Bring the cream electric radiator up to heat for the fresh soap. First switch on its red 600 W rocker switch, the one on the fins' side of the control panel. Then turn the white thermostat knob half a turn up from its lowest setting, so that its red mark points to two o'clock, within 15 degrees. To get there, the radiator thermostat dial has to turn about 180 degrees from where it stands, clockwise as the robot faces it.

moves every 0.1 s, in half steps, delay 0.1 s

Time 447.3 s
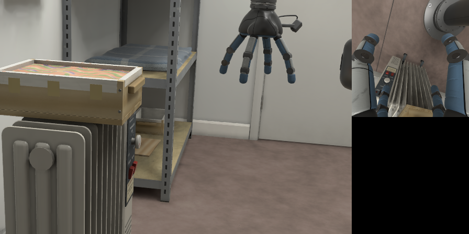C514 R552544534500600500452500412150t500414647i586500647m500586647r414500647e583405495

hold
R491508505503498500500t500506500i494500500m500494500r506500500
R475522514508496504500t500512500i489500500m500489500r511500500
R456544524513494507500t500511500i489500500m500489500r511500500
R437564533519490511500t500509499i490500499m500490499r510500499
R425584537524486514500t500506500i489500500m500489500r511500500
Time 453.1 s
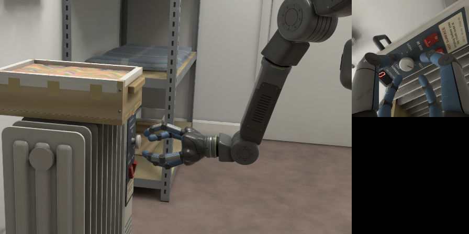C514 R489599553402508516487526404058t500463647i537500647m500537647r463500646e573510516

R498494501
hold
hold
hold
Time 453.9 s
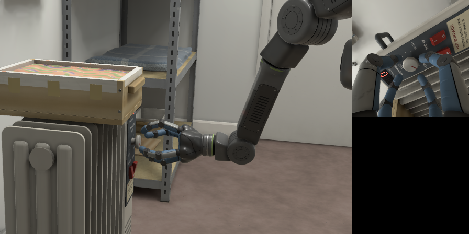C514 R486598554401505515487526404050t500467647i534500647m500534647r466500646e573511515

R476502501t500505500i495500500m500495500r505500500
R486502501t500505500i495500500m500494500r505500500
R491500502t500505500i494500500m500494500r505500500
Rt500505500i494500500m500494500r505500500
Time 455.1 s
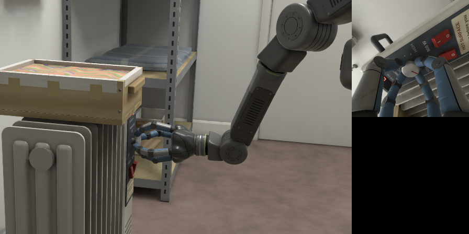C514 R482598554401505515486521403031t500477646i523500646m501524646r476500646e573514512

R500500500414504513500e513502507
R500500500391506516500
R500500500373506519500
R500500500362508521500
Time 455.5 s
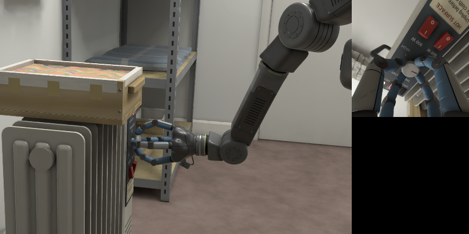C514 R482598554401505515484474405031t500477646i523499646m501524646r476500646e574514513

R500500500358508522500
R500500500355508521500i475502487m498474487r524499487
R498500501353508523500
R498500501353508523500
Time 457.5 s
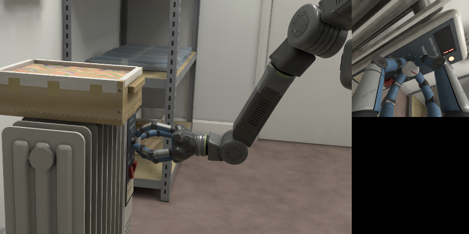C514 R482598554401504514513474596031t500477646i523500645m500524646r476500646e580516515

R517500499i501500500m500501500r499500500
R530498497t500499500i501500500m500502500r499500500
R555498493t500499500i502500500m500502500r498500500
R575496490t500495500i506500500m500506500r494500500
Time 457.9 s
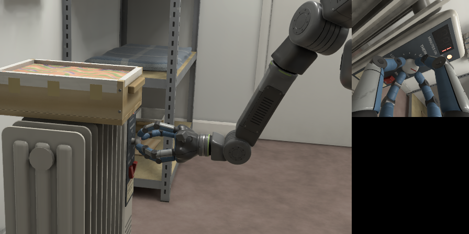C514 R486597554401505515513474596034t500475646i524500646m499525646r475499646e582513518

R593496486t500489500i511500500m500511500r489500500
R599494484t500484500i516500500m500515500r485501500
R590494486t500483500i518500501m500518500r483501500
R571496488
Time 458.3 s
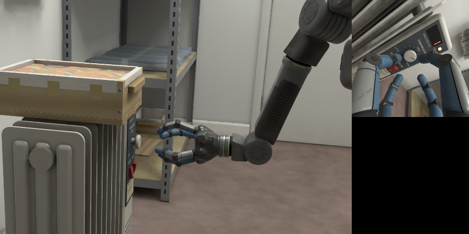C514 R499597552401505515513474596058t500462646i536500646m499537646r463500647e587509523

R545498493
hold
Rt500499500
hold
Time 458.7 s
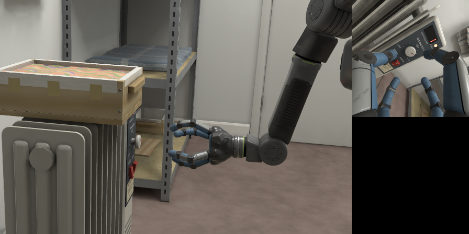C514 R507597551401505515513474596077t500454646i546500647m499547646r454500647e591506526

hold
hold
hold
hold
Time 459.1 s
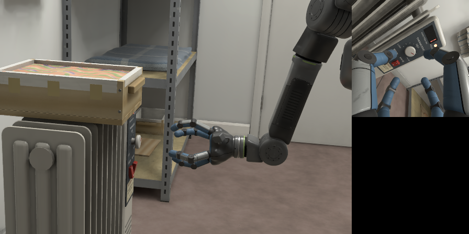C514 R507597551401505515513474596078t500453646i546500647m499547646r454500647e591506526

hold
hold
hold
hold
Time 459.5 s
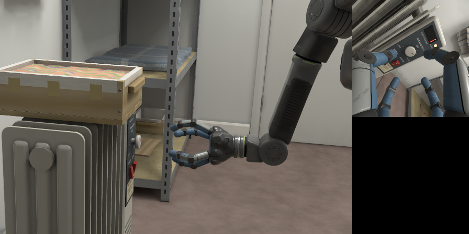C514 R507597551401505515513474596078t500453646i546500647m499547646r454500647e591506526

hold
hold
hold
hold
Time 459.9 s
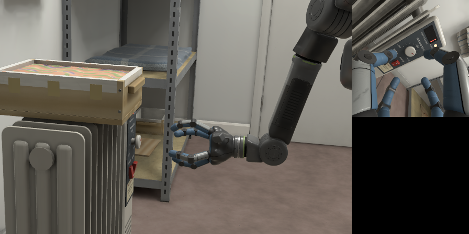C514 R507597551401505515513474596078t500453646i546500647m499547646r454500647e591506526

hold
hold
hold
hold
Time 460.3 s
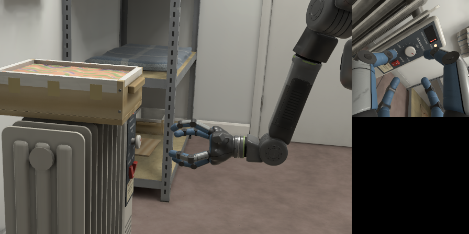C514 R507597551401505515513474596078t500453646i546500647m499547646r454500647e591506526

done
